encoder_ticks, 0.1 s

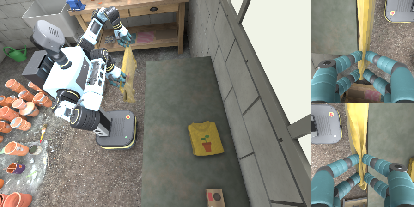R joints 118 34 -82 119 112 -98 88, 351 -68 1115, 16 0 -99, 99 -1 16, 0, tips 19 -10 129, 19 7 128, -19 9 129, -19 -9 129. L joints 123 78 -87 128 111 -107 53, 352 284 1115, 16 0 -99, -99 1 -16, 0, tips 18 11 129, 19 -6 128, -19 -8 129, -19 8 129. Torso joints 669. Base. Camera 637 -617 1805, -10 50 -86, 99 1 -11
3388,2436,1113,3399,3328,932,3047,0,19,-10,129,19,7,128,-19,9,129,-19,-9,129,3449,2935,1056,3507,3308,830,2652,0,18,11,129,19,-6,128,-19,-8,129,-19,8,129,669,0,0,2048

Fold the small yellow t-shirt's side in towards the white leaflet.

3390,2438,1114,3419,3334,938,3064,0,19,13,115,19,-26,103,-19,-26,103,-19,26,103,3448,2952,1060,3529,3315,828,2658,0,19,-13,115,19,27,102,-19,27,103,-19,-27,102,670,0,0,2048
